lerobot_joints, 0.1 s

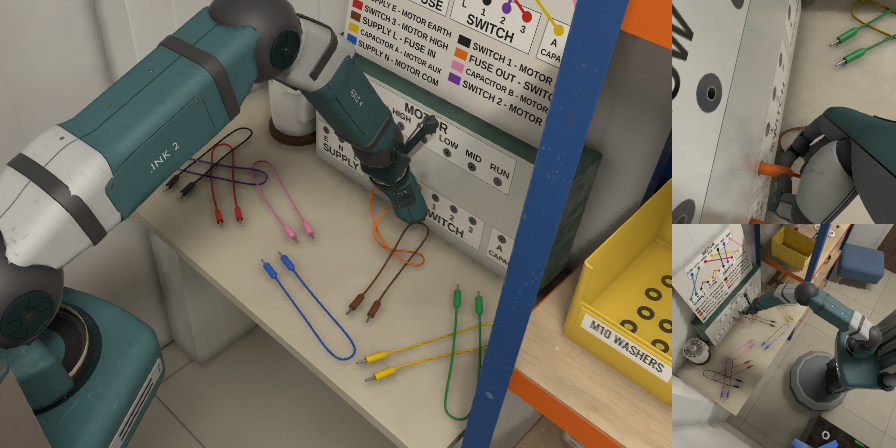R joints 24 66 79 9 126, 694 -262 873, 80 17 -57, -42 -52 -75, 0, tips 14 36 106, 19 56 108, 6 44 63. Torso joints 759. Base. Camera -258 -393 1717, 69 19 -70, 27 -96 1
{"j1.pos": 24.0, "j2.pos": 66.5, "j3.pos": 79.1, "j4.pos": 9.3, "j5.pos": 126.4, "grip.pos": 0, "thumb_x.pos": 14.3, "thumb_y.pos": 35.5, "thumb_z.pos": 105.7, "index_x.pos": 18.7, "index_y.pos": 56.3, "index_z.pos": 108.3, "middle_x.pos": 6.0, "middle_y.pos": 44.5, "middle_z.pos": 63.0, "t1.pos": 759.5, "forward.pos": 0.0, "left.pos": 0.0, "turn_left.pos": 0.0}

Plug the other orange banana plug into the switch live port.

{"j1.pos": 24.0, "j2.pos": 66.5, "j3.pos": 79.2, "j4.pos": 9.2, "j5.pos": 126.3, "grip.pos": 3, "thumb_x.pos": 14.3, "thumb_y.pos": 32.5, "thumb_z.pos": 105.8, "index_x.pos": 18.7, "index_y.pos": 59.3, "index_z.pos": 108.3, "middle_x.pos": 6.0, "middle_y.pos": 44.0, "middle_z.pos": 63.7, "t1.pos": 759.5, "forward.pos": -0.2, "left.pos": 0.0, "turn_left.pos": 0.0}
